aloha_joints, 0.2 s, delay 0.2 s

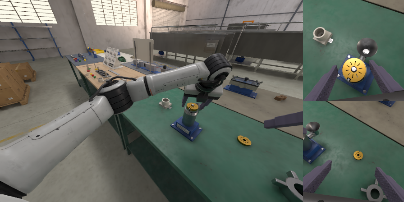R joints 72 64 -37 127 -106 104 51, 468 -300 257, 59 0 -81, 0 -100 0, 112. L joints 89 -2 -74 66 -125 95 69, 614 -36 174, 48 6 -88, 12 -99 0, 81. Torso joints 351. Camera 154 29 488, 78 27 -57, 32 -95 0
[1.561, -0.041, -1.287, 1.146, -2.182, 1.662, 1.204, 0.63, 1.258, 1.120, -0.645, 2.221, -1.844, 1.813, 0.888, 0.87, 0.351]

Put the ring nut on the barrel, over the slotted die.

[1.606, -0.026, -1.258, 1.160, -2.153, 1.704, 1.190, 0.63, 1.282, 1.152, -0.705, 2.235, -1.856, 1.824, 0.990, 0.87, 0.352]
